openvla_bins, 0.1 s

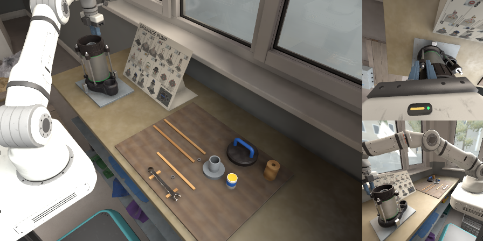R -421 -415 1287, 0 72 69, 83 39 -41, 17. Base. Camera 809, -1 -73 -68

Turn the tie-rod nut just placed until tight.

127 128 128 128 102 101 40 128 128 128
